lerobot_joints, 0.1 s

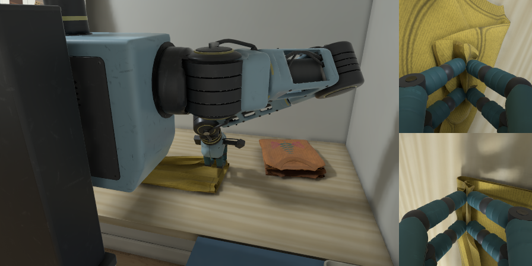R joints 92 49 -124 133 -152 70 104, 434 -155 44, 59 0 -81, -81 -1 -59, 0, tips 19 -6 132, 19 9 131, -19 8 131, -19 -6 132. L joints 97 20 -124 124 -120 90 139, 389 133 46, 41 38 -83, 75 38 54, 0, tips 17 8 131, 19 -8 131, -19 -7 131, -19 8 131. Torso joints 679. Base. Camera -358 -349 465, 88 28 -38, 30 -95 -2
{"right_j1.pos": 91.9, "right_j2.pos": 49.0, "right_j3.pos": -124.2, "right_j4.pos": 133.1, "right_j5.pos": -152.2, "right_j6.pos": 69.8, "right_j7.pos": 103.5, "right_grip.pos": 0, "right_thumb_x.pos": 18.6, "right_thumb_y.pos": -6.1, "right_thumb_z.pos": 131.7, "right_index_x.pos": 18.6, "right_index_y.pos": 9.2, "right_index_z.pos": 130.8, "right_middle_x.pos": -18.6, "right_middle_y.pos": 8.4, "right_middle_z.pos": 131.4, "right_ring_x.pos": -18.6, "right_ring_y.pos": -6.3, "right_ring_z.pos": 132.3, "left_j1.pos": 97.5, "left_j2.pos": 20.2, "left_j3.pos": -123.8, "left_j4.pos": 123.6, "left_j5.pos": -119.6, "left_j6.pos": 90.0, "left_j7.pos": 138.9, "left_grip.pos": 0, "left_thumb_x.pos": 17.0, "left_thumb_y.pos": 7.8, "left_thumb_z.pos": 131.1, "left_index_x.pos": 18.6, "left_index_y.pos": -7.6, "left_index_z.pos": 131.2, "left_middle_x.pos": -18.6, "left_middle_y.pos": -6.8, "left_middle_z.pos": 130.8, "left_ring_x.pos": -18.6, "left_ring_y.pos": 8.1, "left_ring_z.pos": 131.1, "t1.pos": 678.5, "forward.pos": 0.0, "left.pos": 0.0, "turn_left.pos": 0.0}

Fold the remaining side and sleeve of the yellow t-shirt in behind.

{"right_j1.pos": 91.5, "right_j2.pos": 49.1, "right_j3.pos": -124.4, "right_j4.pos": 133.3, "right_j5.pos": -153.6, "right_j6.pos": 70.0, "right_j7.pos": 104.1, "right_grip.pos": 0, "right_thumb_x.pos": 18.6, "right_thumb_y.pos": 25.1, "right_thumb_z.pos": 109.7, "right_index_x.pos": 18.6, "right_index_y.pos": -32.9, "right_index_z.pos": 96.4, "right_middle_x.pos": -18.6, "right_middle_y.pos": -32.1, "right_middle_z.pos": 96.8, "right_ring_x.pos": -18.6, "right_ring_y.pos": 36.6, "right_ring_z.pos": 94.4, "left_j1.pos": 96.0, "left_j2.pos": 20.7, "left_j3.pos": -125.3, "left_j4.pos": 126.6, "left_j5.pos": -124.6, "left_j6.pos": 90.2, "left_j7.pos": 145.4, "left_grip.pos": 0, "left_thumb_x.pos": 18.4, "left_thumb_y.pos": -22.8, "left_thumb_z.pos": 110.4, "left_index_x.pos": 18.6, "left_index_y.pos": 33.0, "left_index_z.pos": 97.5, "left_middle_x.pos": -18.6, "left_middle_y.pos": 32.5, "left_middle_z.pos": 97.3, "left_ring_x.pos": -18.6, "left_ring_y.pos": -32.3, "left_ring_z.pos": 97.5, "t1.pos": 678.5, "forward.pos": 0.0, "left.pos": 0.0, "turn_left.pos": 0.0}
